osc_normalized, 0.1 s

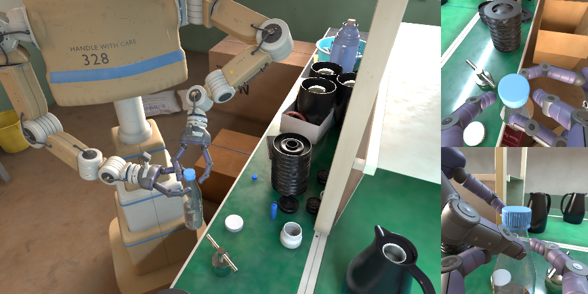R 396 96 210, 55 84 -5, 84 -55 0, 33, tips 0 -24 145, 0 26 146. L 396 102 229, 64 -39 -67, -53 -85 0, 46, tips 0 31 146, 0 -31 146. Camera 1020 -46 861, -72 28 -63, 38 93 -2

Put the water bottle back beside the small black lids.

[0.003, 0.000, 0.001, 0.000, 0.000, 0.000, 0.72, 0.000, 0.000, 0.000, 0.000, 0.000, 0.000, 0.000, 0.000, 0.000, 0.000, 0.000, 0.000, 0.27, 0.000, 0.000, 0.000, 0.000, 0.000, 0.000]
